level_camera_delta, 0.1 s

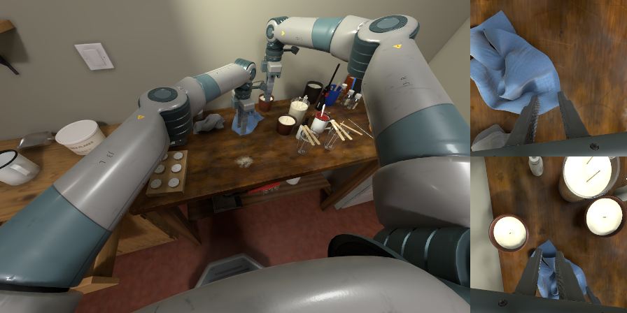R 153 404 702, 0 100 0, 5 0 -100, 25. L 30 496 585, -1 100 0, 39 0 -92, 34. Base. Head -14 50. Camera 672, 0 77 63, 100 0 0

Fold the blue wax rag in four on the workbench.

R500500500 L500517500500500500500 B500500500 E500500
